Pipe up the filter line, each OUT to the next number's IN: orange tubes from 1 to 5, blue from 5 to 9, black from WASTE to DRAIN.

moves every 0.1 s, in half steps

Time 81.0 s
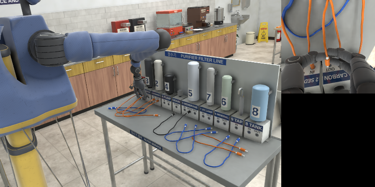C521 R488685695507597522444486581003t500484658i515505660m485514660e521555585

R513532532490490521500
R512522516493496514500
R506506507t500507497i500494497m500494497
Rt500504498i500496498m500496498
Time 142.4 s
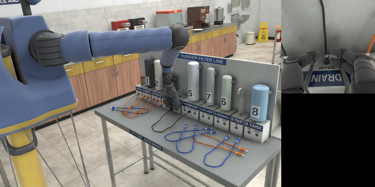C521 R542688646511599510443498582015t500479659i515517660m485518659e537547545

R494464491t500495501m500508501
R503458465498500500500t500499500i500503500m500506501
R515460435497498503500m500501500e510466443
R538474412497494503500m500498500e512470422
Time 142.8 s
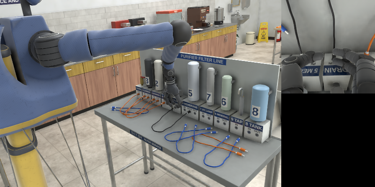C521 R545680636511599509442499582023t500477659i515522660m485524660e539541537

R558488400497492505500e511488410
R570496395497494505500e508492412
R572498397497494503500e505496417
R570496399497494503500e502498422
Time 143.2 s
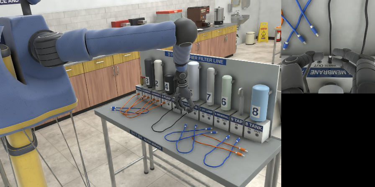C521 R561680613507599508438498578022t500477659i515522660m485522660e541538517

R570496395495494503500e499496429
R570498395495492503500e497498431
R570496397497492503500
R570498395497494503500e494522432
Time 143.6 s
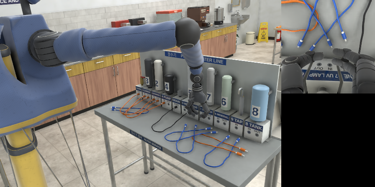C521 R577680590504600506433498575022t500477659i515521660m485522660e540536500

R569496393497494503500
R569496393495494503500
R570494397495494503500
R563500403497494503500e494518464
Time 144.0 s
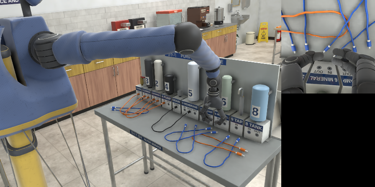C521 R593680566500600503430498571022t500477659i515521660m485522660e538539486

R558502410496494501500e495526468
R549510424496494501500
R537516443496496501500
R525514462
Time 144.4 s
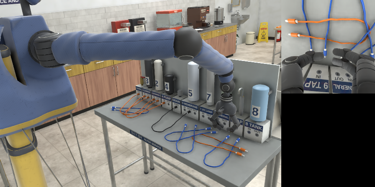C521 R604683551498600502427498569022t500477659i515521660m485522660e537543481

R512510479
R502504491
hold
hold
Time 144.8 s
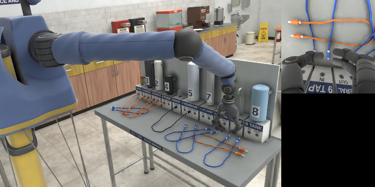C521 R605684549499600501427498569022t500477659i515521660m485522660e537544480

hold
hold
R498496500500498500500
R498504502
R497518505
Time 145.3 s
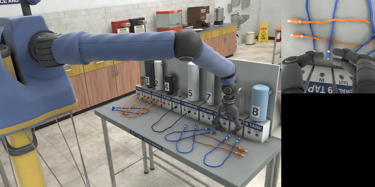C521 R605685549499600501427498568022t500477659i515521660m485522660e537544481

R497532507500502500500
R498542511
R498542509
R497536505e503524526
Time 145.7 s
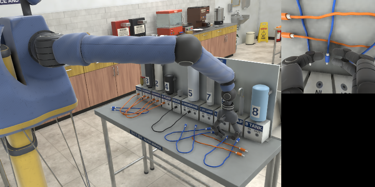C521 R605696551498600501427498569022t500477659i515521660m485522660e538550485

R498524500
R496514501
R496508501
hold
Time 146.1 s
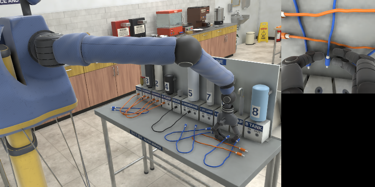C521 R605699551499600501427498569022t500477658i515521660m485521660e538551487

R498502500
hold
hold
R496502501500498500500t500504501i500496501m500495501
hold
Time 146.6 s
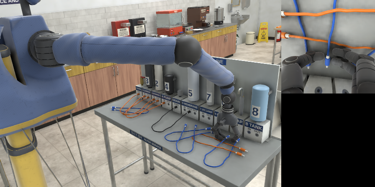C521 R605699551499600501427498568018t500479658i515520660m485519660e538552487

Ri500496500m500495500
Rt500503500i500495500m500495500
Ri500495500m500495500
Rt500499500m500499500
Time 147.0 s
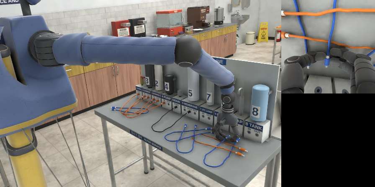C521 R605699551499600501427498568010t500482658i515515660m485515660e538552487

Rt500497501i500496501m500501501
Ri500496501m500501500
Rt500498501i500496501
Ri500496501
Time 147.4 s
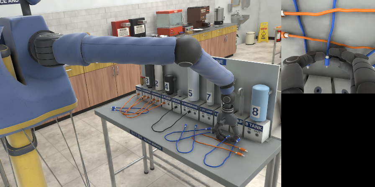C521 R605699551499600501427498568010t500480658i515511660m485515660e538552487

Ri500495501
hold
Ri500495501
Ri500495501
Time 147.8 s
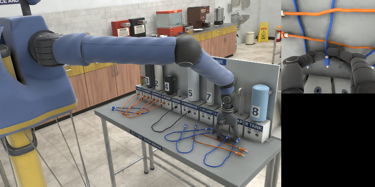C521 R605699551499600501427498568008t500480658i515506660m485515660e538552487

Rt500504499i500499499m500498499
Rt500508498i500497498m500495498
R498498498t500510496i500495496m500493497
R498492498i500495497
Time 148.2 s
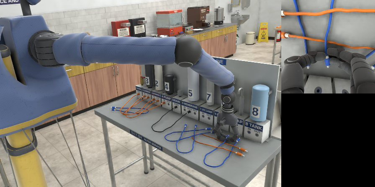C521 R605699551499600501427498568004t500483657i515505659m485514659e538552487

R498484498503502495500i500494497m500493497
R498474500510502490500t500505498i500496498m500495498
R498458498517500484500t500503499i500497499m500497499
R498444498522504479500t500504499
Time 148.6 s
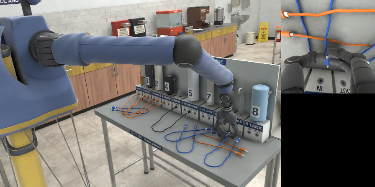C521 R606692551508599510427499569004t500483658i515506660m485514659e536549476

R505446497517518484500m500496499
R516458499509528492500i500496498
R527486513497522505500t500505498i500495498e516504546
R532510526491512514500i500496498e531510598
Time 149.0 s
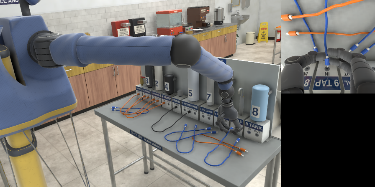C521 R609686551513598513438498579004t500483658i515506660m485514660e534547470

R528514527490506512500i500495497m500495498
R516508515493502508500i500496498m500496499
R503500503497500503500
hold
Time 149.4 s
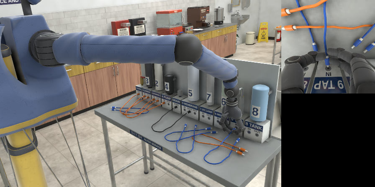C521 R614689555507600507441498581004t500483659i515506660m485514661e538549482

hold
hold
hold
hold
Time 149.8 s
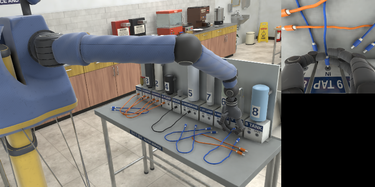C521 R614689555507599507441498580004t500483659i515506660m485514661e538549483

hold
hold
R496494499
hold
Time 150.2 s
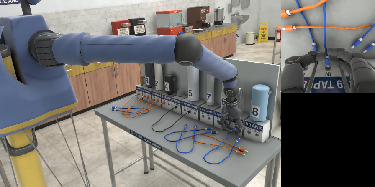C521 R614689555507599507441498580004t500483659i515506660m485514661e538549483

hold
R496496501
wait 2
R496498501504506491500
R497500505511512483500
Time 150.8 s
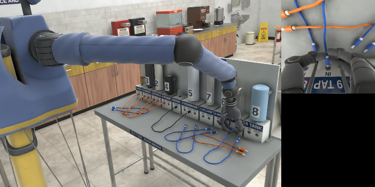C521 R614689555511599509443499582004t500483659i515506660m485514661e537549480

R497500505510510488500m500495498
R501496506
hold
Rm500496498
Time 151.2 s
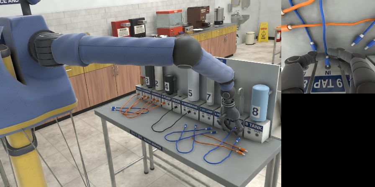C521 R614690556515598512446498584004t500483659i515506660m485513661e536550477

hold
hold
hold
R498496500
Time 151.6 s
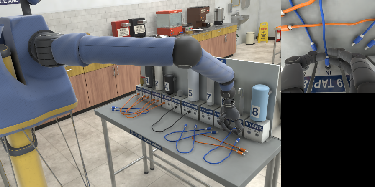C521 R614690556515598512446498584004t500483659i515506660m485514661e536550476

R498498502
R501498504
R503500505
R503500505
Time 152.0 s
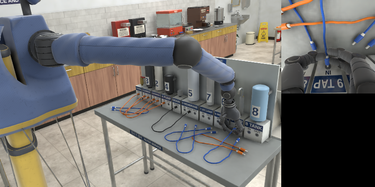C521 R615690557515598512446498584004t500483659i515506660m485514661e536551477

R504498507
R504494507
R504492509
R506490511t500506497i500495497m500495497
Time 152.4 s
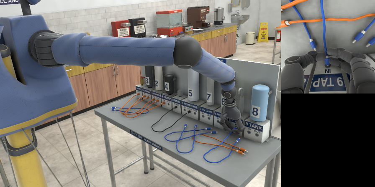C521 R617690558515598512446498584004t500483659i515505660m485513660e537551479

R506492511t500507497i500494497m500494497
R506492511t500508496m500493497
R507492513t500509496i500493496m500493497
R507492513500498500500t500509495i500493496m500492496
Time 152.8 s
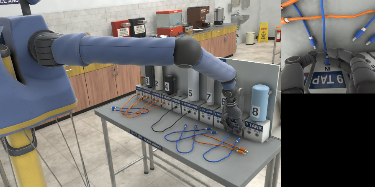C521 R618690559515598512446498584003t500483659i515505660m485513660e537551481

R504494511
hold
Ri500493496
hold
R502494508i500494497m500494497
R499494506t500504497i500502498m500499498
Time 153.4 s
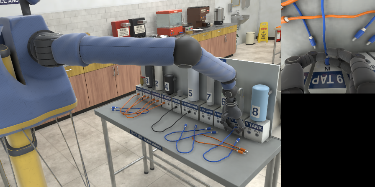C521 R618690559515598512445498583003t500483659i515505660m485512660e537551481

R497494505t500497500i500512500m500505500
Rt500494500i500516500m500509500
R497488505t500494501i500515501m500509501
R494474501t500495501i500508501m500510502
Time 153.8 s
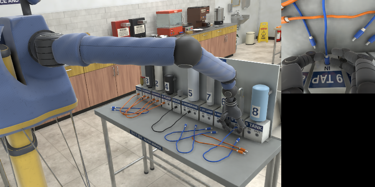C521 R618689559515598512445498583019t500478659i515520660m485518659e537551481

R488460492500506500500t500498500i500503500m500509502
R479450470498522502500e497478476
R474454446497540507500t500501500m500501500
R479470429496562511500t500501500m500498500
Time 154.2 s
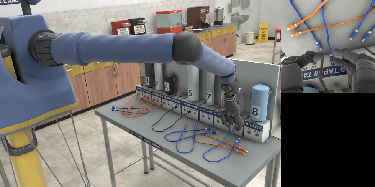C521 R614680551515599508465498594024t500477659i515521660m485524661e535546473

R483490420497578513500m500497500
R487498419499582513500e494514481
R490500424501580512500
R489502429503576512500
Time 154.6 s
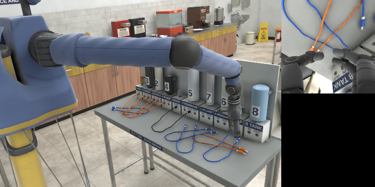C521 R612680535509600501519498598022t500477659i515521660m485522660e533548465

R487506437503566512500
R488512445502554510500
R491514459503542505500
R493514475503528503500
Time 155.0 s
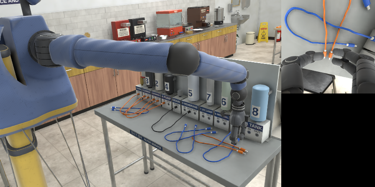C521 R610683522502600501561498579022t500477659i515521660m485522660e530552459

R495508485500516502500
R497502495
R498496498500502500500e507500513
hold
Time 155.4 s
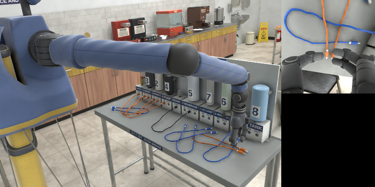C521 R609685521501600501565499576022t500477659i515521660m485522660e530553459

hold
hold
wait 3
R497498503
hold
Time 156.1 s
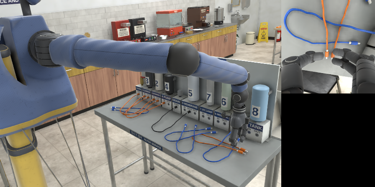C521 R609685521501600501565499576022t500477659i515521660m485522660e530552459

R497496503
hold
hold
R508496490
R522496477
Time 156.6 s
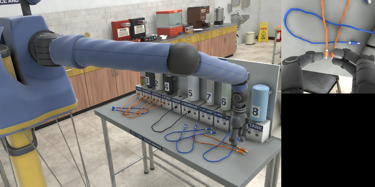C521 R610685521501600501565498576022t500477659i515521660m485522660e530552459

R537496463
R549498453
R551506450500498498500
R544516456
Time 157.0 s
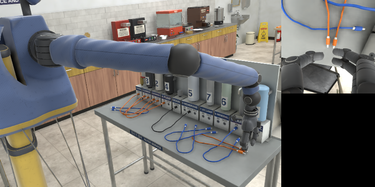C521 R621686511501600502564498577022t500477659i515521660m485522660e531554463

R525530474e514524538
R508542490e510526535
R498540500
R496532501
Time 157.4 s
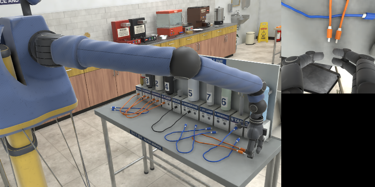C521 R625693507501600501564498577022t500477659i515521660m485522660e533558467

R496522499
R496512501
R493504506
R489498506
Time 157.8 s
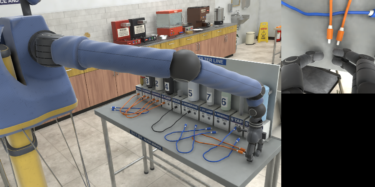C521 R625698508501600501564498577021t500477658i515521660m485522660e533561468

R484498512
R479498515
R474496520
R470496523
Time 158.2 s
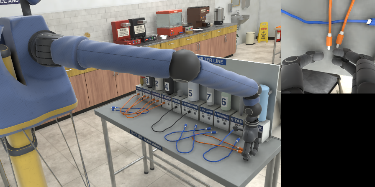C521 R621698511502600501564498577021t500478658i515521660m485522660e532560466

R467498526
R465498526t500499501
R465496528
R467498526
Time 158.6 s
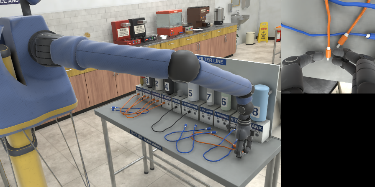C521 R614698517502600501564498577021t500477659i515521660m485522660e531560463

R472500520
R477502517e504500511
R486502511e505502513
hold
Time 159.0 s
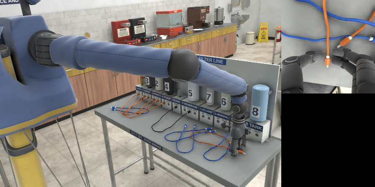C521 R610699520502600501564498577021t500478658i515521660m485521660e531559463

hold
hold
hold
Rt500500502i500499501m500498500
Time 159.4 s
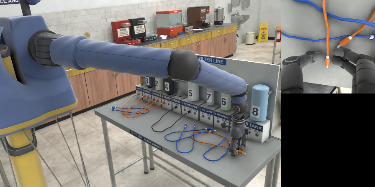C521 R610699520501600501564498577021t500478658i515521660m485521660e531559463

R498500500500498500500t500504501i500495500m500495500
hold
R498502500t500504500i500495500m500495500
Rt500503500i500495500m500495500
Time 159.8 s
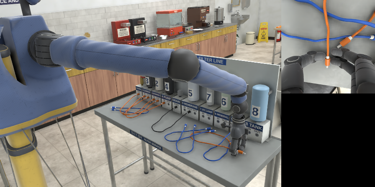C521 R610699520501600501563499577012t500482658i515517660m485517660e531559463

Rm500495500
Rt500498501i500496500m500501500
Ri500496501m500501500
Rt500497501i500496501
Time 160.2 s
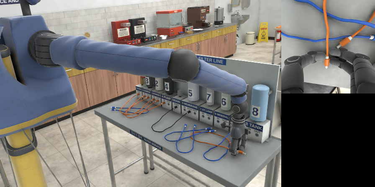C521 R610699520501600501563499577008t500482658i515512659m485515660e531559463

Ri500496501
Ri500496500
Ri500496500
Ri500496500
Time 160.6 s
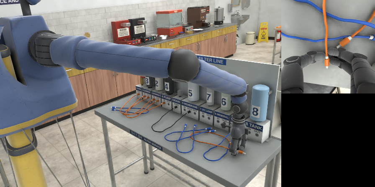C521 R610699520501600501563498577007t500481658i515507659m485515660e531559463

Ri500496501
Rt500501501i500501501
Rt500504499i500499499m500498499
R495496497t500507498i500496498m500495498
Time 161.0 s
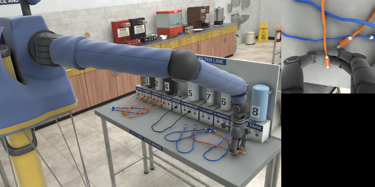C521 R610699520501600501563499577006t500482658i515506660m485515660e531559463

R498492498500502498500t500509496i500494497m500493497
R500482500497502495500
R498470500492500490500t500505498i500495498m500496499
R496454501484500481500t500503499i500497499m500498499
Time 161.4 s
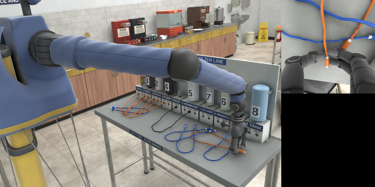C521 R610696520505600498564498577003t500484658i515506659m485513659e530557461

R498440500478500472500m500497499
R498434500475500469500t500505498i500495498m500496499
R498438500475500471500t500506497m500495498
R498454500479500478500t500507497i500494497e508486517
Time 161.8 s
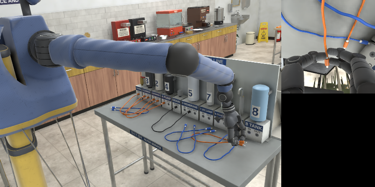C521 R610684519524596483563497577003t500484658i515506660m485513660e530552458

R498472500487500486500t500508496i500493496m500494497e509488521
R498484500492502493500t500507497i500494497e507494515
Rt500504498i500496498m500496499
R498494500500500500500m500497499
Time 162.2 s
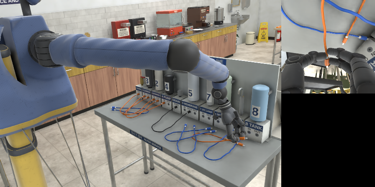C521 R611679519533591475564498577002t500485658i515505660m485513660e531549460

Rt500504498
hold
hold
R496486501498496500500
